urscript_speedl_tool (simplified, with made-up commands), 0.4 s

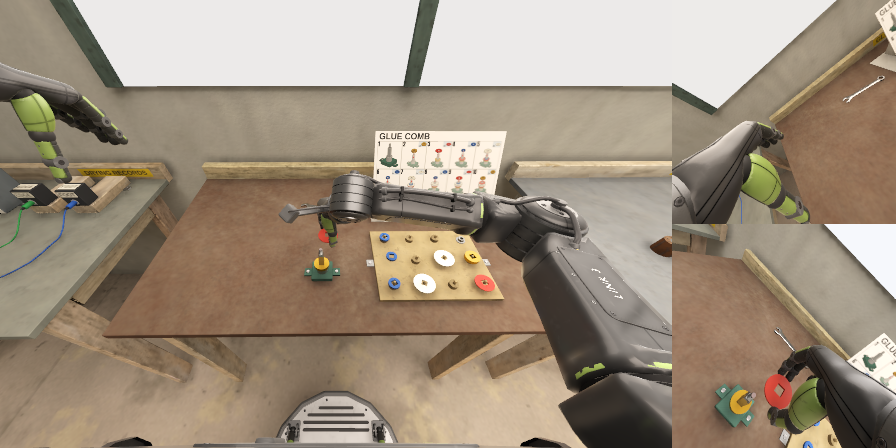R -17 422 376, 0 100 1, -26 -1 97, 45, tips 14 16 124, 24 76 125, 6 75 126, -10 41 61, -21 40 55. L -390 181 330, 0 100 0, 0 0 -100, 96, tips 15 12 123, 21 -106 124, 4 -106 125, -13 -107 122, -28 -104 102. Base. Head 0 46. Camera 562, 0 72 69, 100 0 0

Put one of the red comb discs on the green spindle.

right: speedl(in_tool([0.018, 0.000, 0.020, 0.00, 0.00, 0.00]), a=5)
right: rq_move(174)
right: set_thumb([0.000, 0.000, 0.000])
right: set_index([0.000, 0.000, 0.000])
right: set_middle([0.000, 0.000, 0.000])
right: set_ring([0.000, 0.000, 0.000])
right: set_little([0.000, 0.000, 0.000])
left: speedl(in_tool([0.001, 0.000, 0.000, 0.00, 0.00, 0.00]), a=5)
left: rq_move(0)
left: set_thumb([0.000, 0.000, 0.000])
left: set_index([0.000, 0.000, 0.000])
left: set_middle([0.000, 0.000, 0.000])
left: set_ring([0.000, 0.000, 0.000])
left: set_little([0.000, 0.000, 0.000])
set_base([0.000, 0.000, 0.000])
set_head([0.00, 0.00])
